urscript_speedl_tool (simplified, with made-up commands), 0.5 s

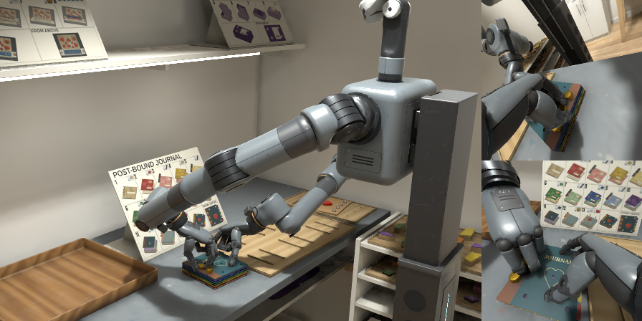R -37 760 1619, -37 85 -37, -66 4 75, 56, tips 19 -3 123, 28 94 125, 6 44 74, -13 41 65. L -94 757 1556, 6 100 0, -99 6 -11, 13, tips 21 -32 123, 25 -61 123, 6 -63 123, -13 -41 65. Base. Camera 806, 1 27 96, 100 -3 0

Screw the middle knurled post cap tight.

right: speedl(in_tool([0.000, 0.000, 0.000, 0.00, 0.00, 0.00]), a=5)
right: rq_move(116)
right: set_thumb([0.000, 0.000, 0.000])
right: set_index([0.000, 0.000, 0.000])
right: set_middle([0.000, 0.000, 0.000])
right: set_ring([0.000, 0.000, 0.000])
left: speedl(in_tool([0.001, -0.005, 0.003, -0.01, -0.10, -2.18]), a=5)
left: rq_move(179)
left: set_thumb([-0.001, 0.002, 0.001])
left: set_index([0.000, -0.008, -0.001])
left: set_middle([0.000, -0.006, 0.002])
left: set_ring([0.000, 0.000, 0.000])
set_base([0.000, 0.000, 0.000])
